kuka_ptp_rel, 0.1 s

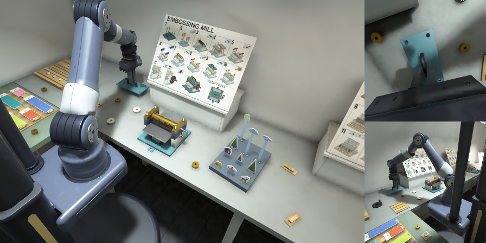R joints -25 48 69 0 62 113, 549 226 54, 0 1 -100, -100 -2 0, 11. Torso joints 453. Base. Camera -202 -535 702, 65 38 -66, 54 -84 5

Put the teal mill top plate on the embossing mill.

PTP_REL {A1 0.44, A2 -4.21, A3 4.49, A4 0.00, A5 -0.28, A6 -0.44}
GRIP(0.4)
